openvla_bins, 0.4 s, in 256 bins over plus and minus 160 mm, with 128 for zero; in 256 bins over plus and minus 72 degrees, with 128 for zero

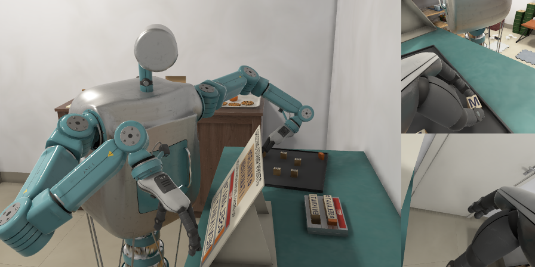R -52 213 847, 3 95 32, 71 21 -68, 96, tips 15 -12 123, 21 106 124, 4 106 125. L 262 71 1679, -47 68 57, 54 -29 79, 9, tips 15 -30 124, 15 -63 125, 7 -43 70. Base. Camera 650, -3 -95 -32

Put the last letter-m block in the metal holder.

128 128 128 128 128 128 255 128 128 128 128 128 128 128 128 128 128 121 126 128 128 128 0 128 128 128 128 128 128 128 128 125 128 128 128
